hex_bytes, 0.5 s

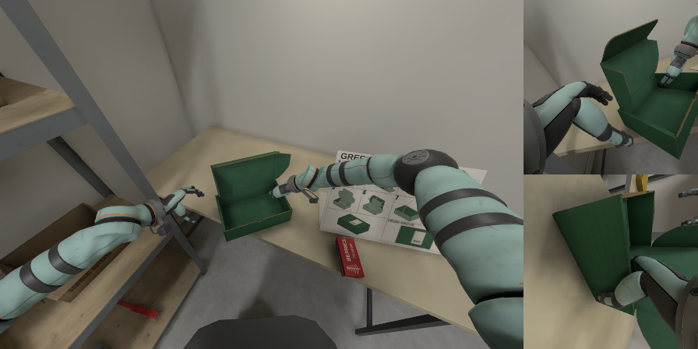R 68 580 467, -8 81 57, -95 10 -29, 8, tips 12 26 105, 18 47 105, 3 46 106. L -198 453 311, 45 87 22, -7 28 -96, 70, tips 13 2 104, 18 -80 106, 4 -81 105. Base. Head -3 39. Camera 614, 0 71 71, 100 -1 0

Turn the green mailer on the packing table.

9148457349FF867AE2FFF8138DB7B67F87557C880A7D97E17E77E0886692504A6A21E800800800800800800800800800800800800800800
